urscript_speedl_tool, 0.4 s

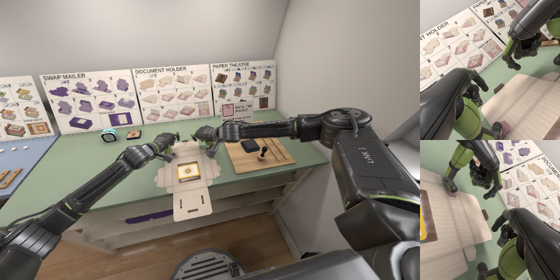R -40 489 472, -13 95 28, -81 -26 52, 40, tips 15 9 116, 15 84 116, 6 44 74, -10 40 66, -21 39 59. L -160 490 457, 24 89 39, -20 44 -88, 39, tips 14 -10 115, 15 -84 116, 6 -44 74, -10 -40 66, -21 -39 60. Base. Head -12 44. Camera 1315, 0 70 72, 100 0 0

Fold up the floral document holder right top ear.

speedl(in_tool([0.003, -0.008, 0.027, 0.00, 0.00, 0.00]), a=5) # right
rq_move(148) # right
set_thumb([0.000, 0.000, 0.000]) # right
set_index([0.000, 0.000, 0.000]) # right
set_middle([0.000, 0.000, 0.000]) # right
set_ring([0.000, 0.000, 0.000]) # right
set_little([0.000, 0.000, 0.000]) # right
speedl(in_tool([0.000, 0.000, 0.000, 0.00, 0.00, 0.00]), a=5) # left
rq_move(136) # left
set_thumb([0.000, 0.000, 0.000]) # left
set_index([0.000, 0.000, 0.000]) # left
set_middle([0.000, 0.000, 0.000]) # left
set_ring([0.000, 0.000, 0.000]) # left
set_little([0.000, 0.000, 0.000]) # left
set_base([0.000, 0.000, 0.000])
set_head([0.00, 0.00])
